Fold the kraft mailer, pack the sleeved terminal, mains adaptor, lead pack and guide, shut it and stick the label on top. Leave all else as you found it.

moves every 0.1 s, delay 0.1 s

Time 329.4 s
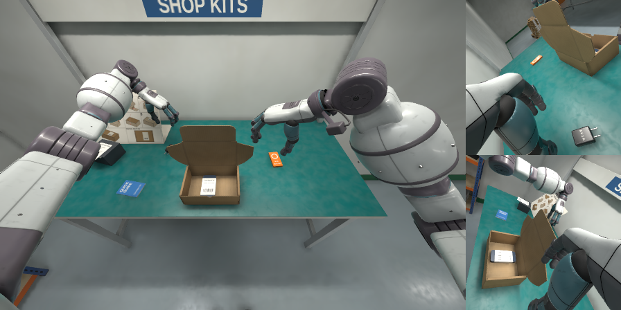C548 R536585341493599507419490558076t522510653i529606654m506606654e638601277 L416624418502600500402502520065t521484653i530399654m505399654e395574317 E500548

R550483522501510501500
R549484523501510501500 L498500500
R548485525501510500500
R547486529501511501500
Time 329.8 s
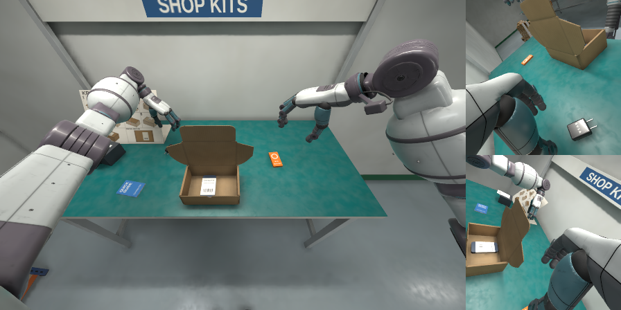C548 R558578350492599510428488568076t521510653i529606654m506606654e648595269 L416630418500600500404500527065t521484653i530399654m505399654e402573321 E500548

R546487532501512501500
R544489535501513501500
R541490536502515501500
R533493532502518502500 L500500500
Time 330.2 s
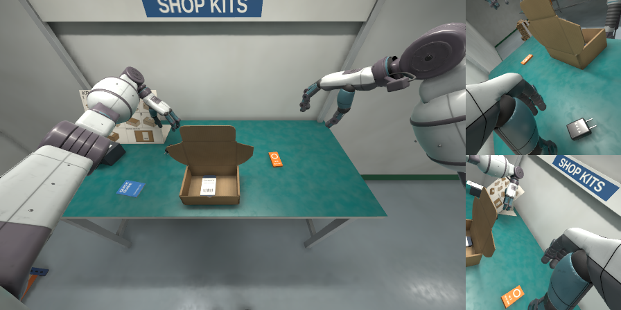C548 R577573363492599512441486580076t521510653i529606654m506606654e653589265 L416630418500600500404500527065t521484653i530399654m505399654e401573321 E500548

R523496525502518502500
R512498514502512501500
hold
hold
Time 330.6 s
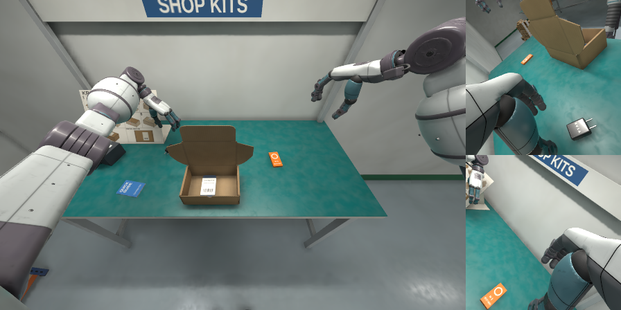C548 R586571372492599515459483590076t521510653i529606654m506606654e654588266 L416630418500600500404500526065t521484653i530399654m505399654e401573321 E500548

hold
hold
hold
L499516486500503500500
L497533472500506500500
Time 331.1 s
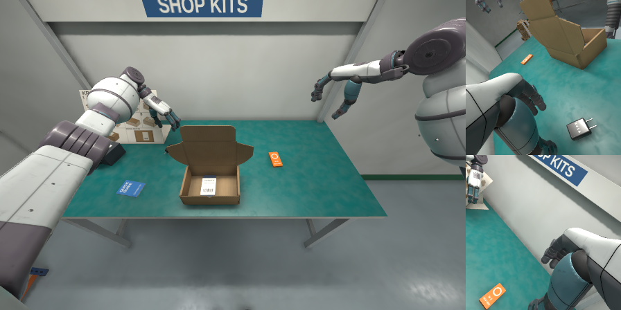C548 R586571372492598516459483589076t521510653i529606654m506606654e654588265 L416630418500600500404500526065t521484653i530399654m505399654e401573321 E500548

L495547470499506500500
L496546478500505499500
R500500501 L498544487500504499500e500515492
Re497503502 L500539494e505509498
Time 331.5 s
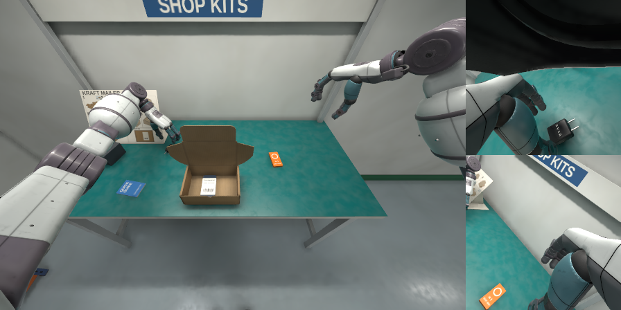C548 R586570372492598516459482589076t521510653i529606654m506606654e654588266 L415646408500600500406500534065t521484653i530399654m505399654e395586312 E500548

L501527499
L500521499
L499509500
L500503500
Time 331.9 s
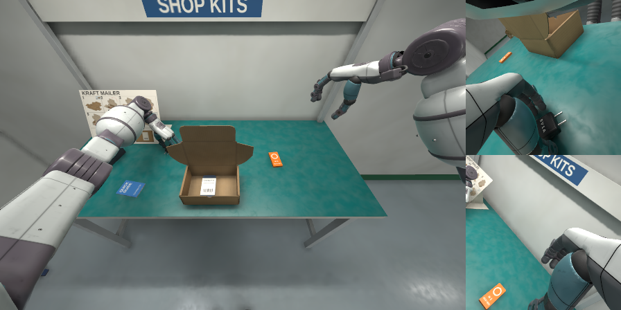C548 R585571372492598516459483590076t521510653i529606654m506606654e653589266 L414659406500600500407500536065t521484653i530399654m505399654e397589312 E500548

hold
hold
Lt500495500i500502500m500502500
Lt500492500i500505500m500505500
Lt500493500
